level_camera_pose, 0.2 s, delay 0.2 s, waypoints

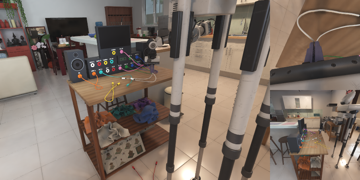R 121 343 1177, 3 97 23, -99 0 12, 3. Base. Camera 1209, -2 39 92, 100 5 0
R530586544503597523401500512003 B500500500

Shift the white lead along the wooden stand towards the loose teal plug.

R536595543503597525401500511004
